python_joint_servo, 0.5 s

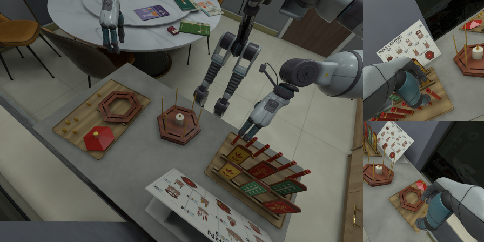R joints 131 87 -116 128 75 -50 21, 564 -361 252, 0 0 -100, 91 42 0, 56, tips 21 20 153, 33 96 154, 9 96 154. L joints 75 78 -72 139 39 -68 69, 529 290 164, 0 0 -100, -100 -1 0, 40, tips 21 -28 153, 33 -88 155, 9 -88 155. Torso joints 500. Base. Camera 970 216 704, -48 -24 -85, -57 81 9
right.servo_j([2.292, 1.518, -2.032, 2.230, 1.308, -0.871, 0.366])
right.gripper.move(0.056)
right.move_thumb(0.021, 0.020, 0.153)
right.move_index(0.033, 0.096, 0.154)
right.move_middle(0.009, 0.096, 0.154)
left.servo_j([1.317, 1.365, -1.265, 2.418, 0.673, -1.188, 1.208])
left.gripper.move(0.040)
left.move_thumb(0.021, -0.028, 0.153)
left.move_index(0.033, -0.088, 0.155)
left.move_middle(0.009, -0.088, 0.155)
torso.move(0.500)
base.move(0.000, 0.000, 0.000)

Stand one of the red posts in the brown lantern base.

right.servo_j([2.292, 1.517, -2.032, 2.230, 1.308, -0.872, 0.368])
left.servo_j([1.271, 1.348, -1.286, 2.404, 0.605, -1.168, 1.236])
left.gripper.move(0.029)
left.move_thumb(0.021, -0.033, 0.153)
left.move_index(0.033, -0.082, 0.155)
left.move_middle(0.009, -0.083, 0.155)
